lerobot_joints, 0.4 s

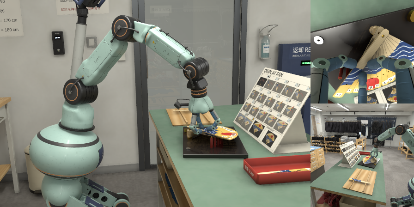R joints 40 29 85 20 57 -85, 450 -324 62, 14 10 -99, 80 57 17, 23, tips 0 -20 132, 16 11 132, -16 10 132. Torso joints 163. Base. Camera 115 -1495 452, 12 97 -22, 99 -13 -3
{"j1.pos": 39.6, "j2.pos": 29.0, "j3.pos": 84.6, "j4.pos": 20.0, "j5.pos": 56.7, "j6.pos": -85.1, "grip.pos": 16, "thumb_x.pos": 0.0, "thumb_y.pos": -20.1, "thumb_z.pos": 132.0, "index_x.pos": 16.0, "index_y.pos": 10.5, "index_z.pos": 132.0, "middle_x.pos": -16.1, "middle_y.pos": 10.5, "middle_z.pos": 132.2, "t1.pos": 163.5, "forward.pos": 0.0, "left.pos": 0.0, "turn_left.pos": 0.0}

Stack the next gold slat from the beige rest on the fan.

{"j1.pos": 39.6, "j2.pos": 29.2, "j3.pos": 85.1, "j4.pos": 20.2, "j5.pos": 55.8, "j6.pos": -85.4, "grip.pos": 6, "thumb_x.pos": 0.0, "thumb_y.pos": -17.5, "thumb_z.pos": 130.9, "index_x.pos": 14.4, "index_y.pos": 8.6, "index_z.pos": 130.8, "middle_x.pos": -14.0, "middle_y.pos": 8.3, "middle_z.pos": 130.6, "t1.pos": 163.5, "forward.pos": 0.1, "left.pos": -0.2, "turn_left.pos": 0.0}
